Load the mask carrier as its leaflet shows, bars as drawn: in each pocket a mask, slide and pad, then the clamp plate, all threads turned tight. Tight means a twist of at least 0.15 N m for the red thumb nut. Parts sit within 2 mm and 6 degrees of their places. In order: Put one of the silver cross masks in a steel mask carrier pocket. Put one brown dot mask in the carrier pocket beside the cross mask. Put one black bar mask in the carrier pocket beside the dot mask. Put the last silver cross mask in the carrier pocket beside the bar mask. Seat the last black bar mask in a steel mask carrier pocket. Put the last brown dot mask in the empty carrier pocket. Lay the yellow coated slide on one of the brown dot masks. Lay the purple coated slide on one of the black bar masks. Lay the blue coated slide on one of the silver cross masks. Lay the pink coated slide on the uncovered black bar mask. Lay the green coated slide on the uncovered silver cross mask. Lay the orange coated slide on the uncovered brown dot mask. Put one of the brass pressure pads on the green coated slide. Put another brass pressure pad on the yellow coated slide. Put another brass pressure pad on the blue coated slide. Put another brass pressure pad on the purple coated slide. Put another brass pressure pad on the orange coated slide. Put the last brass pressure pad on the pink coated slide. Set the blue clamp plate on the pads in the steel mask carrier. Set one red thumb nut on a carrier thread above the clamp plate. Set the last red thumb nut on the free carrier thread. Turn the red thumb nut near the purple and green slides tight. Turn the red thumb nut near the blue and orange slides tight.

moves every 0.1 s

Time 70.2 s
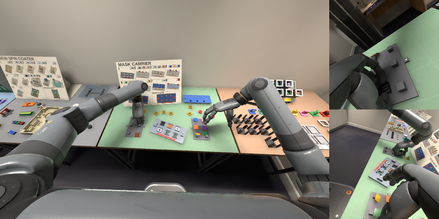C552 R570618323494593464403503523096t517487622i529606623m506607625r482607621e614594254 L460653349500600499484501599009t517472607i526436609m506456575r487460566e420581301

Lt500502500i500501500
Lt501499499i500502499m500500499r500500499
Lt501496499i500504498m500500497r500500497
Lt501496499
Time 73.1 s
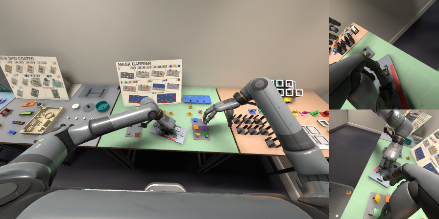C552 R570618323494593464403503523096t517487622i529606623m506607625r482607621e614594253 L508649325500600499403501525002t518467606i525443607m506455564r486457557e410592287

Lt499499502i500502502m500502511r500503510
Lt499497502i500503502m500501511
Lt500496501i500503501
Lt500495500i500505500
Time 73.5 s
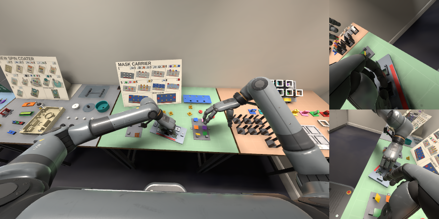C552 R570618323494593464403503523096t517487622i529606623m506607625r482607621e614594253 L507649325500600499403501525000t517464608i525446609m506457574r487460566e410592287

L500499500t500505500i501492500
L500498500t500512500i502485500
L500497500t500513501
hold
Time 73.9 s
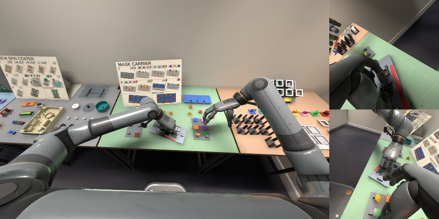C552 R570618323494593464403503523096t517487622i529606623m506607625r482607621e614594253 L507648325500600499403501525011t518472608i526435609m506456575r487460567e410592287

Lt500503500
hold
hold
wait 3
L500502500500496500500
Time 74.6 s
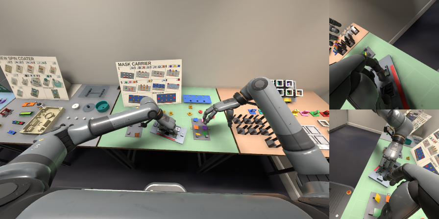C552 R570618323494593464403503523096t517487622i529606623m506607625r482607621e614594253 L508648325500600499403501524015t517475608i526432609m506456575r487460567e410592287

L500503500500493500500
L499504499501495500500
L499504499501498500500t500497500i500503500
L500504500t500495500i500505500
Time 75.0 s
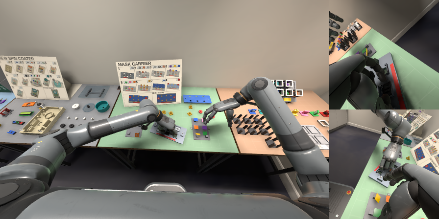C552 R570618323494593464403503523096t517487622i529606623m506607625r482607621e614594253 L507650325500600500402500518013t518474608i526433609m506456575r487460567e409593285

L500503500
Li500505500
Lt500502500i500501500
Lt501500499i500502499m500500499r500500499
Lt501498498i500503498m500500497r500500497
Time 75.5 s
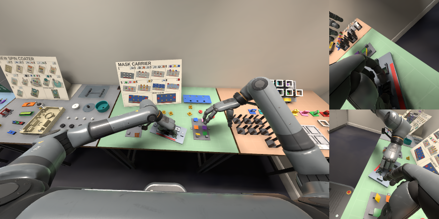C552 R570618323494593464403503523096t517487622i529606623m506607625r482607621e614594253 L507650325500600500402500518010t517473608i525437609m506456575r487460567e409593285

hold
Lt501496499i500504499m500500497r500500497
Lm500500497r500500497
Lt500496498i499506498m500500497r500500497
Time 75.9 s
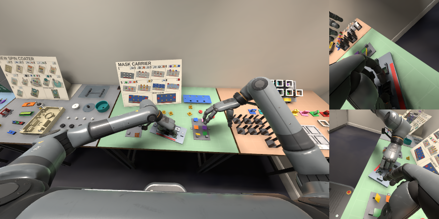C552 R570618323494593464403503523096t517487622i529606623m506607625r482607621e614594253 L507650325500600500402500518009t517472608i525437609m506456571r487460563e409593285

Lt501494498m500500497r500500497
hold
L500501500500499500500i500507498m500500497r500499497
L499501501500496500500
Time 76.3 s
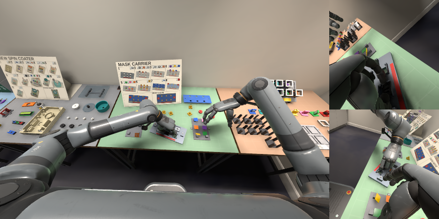C552 R570618323494593464403503523096t517487622i529606623m506607625r482607621e614594253 L507650325500600500401500517009t517472608i525437609m506456568r487460559e409593285

L499500501500493500500
L499500501500492500500m500500497r500499499
L499501502500492500500
L500501502500495500500t501494498i500504498m500499498r500499499
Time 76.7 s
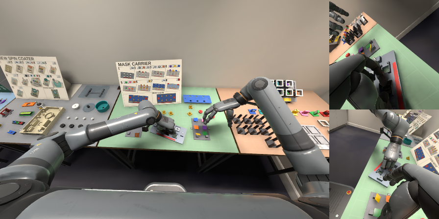C552 R570618323494593464403503523096t517487622i529606623m506607625r482607621e614594253 L507650326500600499400500506004t517470607i525443607m506456564r487458558e408594283

L501500501t501495499r500499499
L502500501t501495499i500502500
Lt501495499i500502500
Lt501495498i500503500
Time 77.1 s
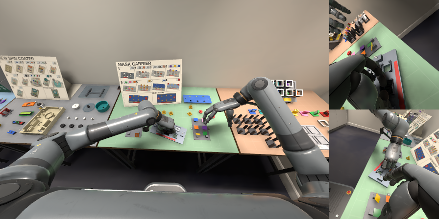C552 R570618323494593464403503523096t517487622i529606623m506607625r482607621e614594253 L507650326500600499400500505001t517467607i525445606m506455564r486457557e408594283

Lt501494498
Lt501494498i500502500
L501500500t501494498i500502500
Lt501493498i500502500
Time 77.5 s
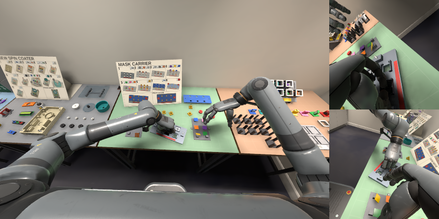C552 R570618323494593464403503523096t517487622i529606623m506607625r482607621e614594253 L507650326500600499400500505000t517466607i524448606m506455564r486457557e408594283

Li500502500
Lt501493498
Lt501494498
Lt500498499i500496502m500501503r500501502
Lt500506500i501487503m500502507r500501505
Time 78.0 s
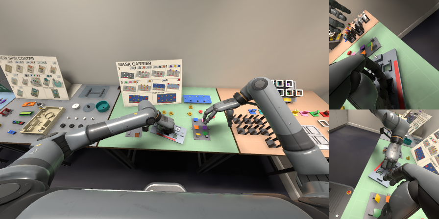C552 R570618323495593464403503523096t517487622i529606623m506607625r482607621e615594253 L507650326500600500400500505000t517465607i524450606m506455564r486458557e408594283

Lt500510500i502483503m500500508r500503507
Lt500510501i501484503m500499507r500502507
Lt500507501i501487502m500499505r500501505
Lt500503500i501490501r500500503
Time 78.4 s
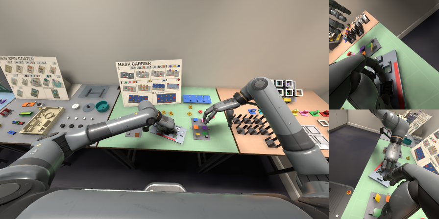C552 R570618323494593464403503523096t517487622i529606623m506607625r482607621e614594254 L507650326500600500400500505015t517475608i526432609m506456573r487460565e408594283

hold
L499500500
R500500500 L500499499t500498500i500502500
L501497499t500496499i499506499m500500498r500499498
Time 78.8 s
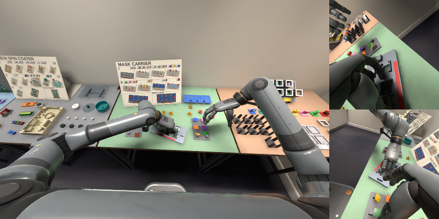C552 R570618323494593464403503523096t517487622i529606623m506607625r482607621e614594253 L507650326500600499400500505018t517476607i526427609m506456574r487460566e408594283

L501496500t500494498i499508498m500500497r500500497
L500497500r500500497
L500499500t500503501i500499501m500500502r500500502
hold
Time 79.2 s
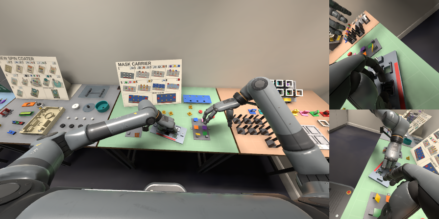C552 R570618323494593464403503523096t517487622i529606623m506607625r482607621e614594253 L507649326500600500400500505009t517471606i526434607m506456572r487460564e408594283

hold
L501500500499500501500m500500501
L501500499494503502500
L501500498490507503500
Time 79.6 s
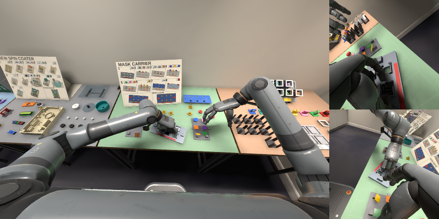C552 R570618323494593464403503523096t517487622i529606623m506607625r482607621e614594254 L507649326499600496400499507015t517475607i526432609m506456575r487460567e409593285

L502501499489508504500
L502502499489507504500
L501502499493504502500
L500502499
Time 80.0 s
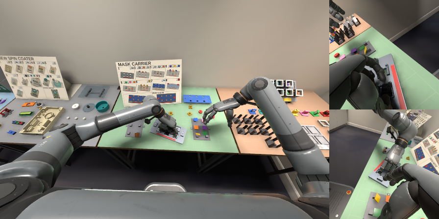C552 R570618323494593464403503523096t517487622i529606623m506607625r482607621e614594253 L508650325493598482402496517015t517475607i526432609m506456575r487460567e415592290

L499502499
L499502500
hold
hold
